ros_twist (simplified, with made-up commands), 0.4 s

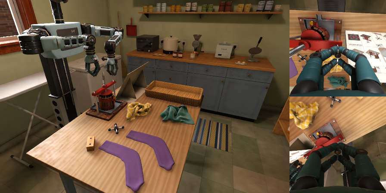R 395 -117 350, -1 0 -100, -51 -86 0, 0, tips 18 -6 130, 19 7 130, -19 5 131, -19 -7 131. L 390 114 274, 0 -1 -100, -1 100 -1, 0, tips 18 7 130, 19 -5 131, -19 -7 130, -19 6 130. Base. Camera 1124 -939 725, -35 81 -47, 92 39 0

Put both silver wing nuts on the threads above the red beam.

right_twist: {linear: {x: -0.015, y: -0.006, z: -0.131}, angular: {x: 0.01, y: -0.01, z: -0.02}}
right_gripper: {position: 0.000}
right_thumb: {thumb_x: 0.000, thumb_y: 0.000, thumb_z: 0.000}
right_index: {index_x: 0.000, index_y: 0.000, index_z: 0.000}
right_middle: {middle_x: 0.000, middle_y: 0.000, middle_z: 0.000}
right_ring: {ring_x: 0.000, ring_y: 0.000, ring_z: 0.000}
left_twist: {linear: {x: 0.000, y: 0.000, z: 0.000}, angular: {x: 0.00, y: 0.00, z: 0.00}}
left_gripper: {position: 0.000}
left_thumb: {thumb_x: 0.000, thumb_y: 0.000, thumb_z: 0.000}
left_index: {index_x: 0.000, index_y: 0.000, index_z: 0.000}
left_middle: {middle_x: 0.000, middle_y: 0.000, middle_z: 0.000}
left_ring: {ring_x: 0.000, ring_y: 0.000, ring_z: 0.000}
cmd_vel: {linear: {x: 0.000, y: 0.000}, angular: {z: 0.000}}
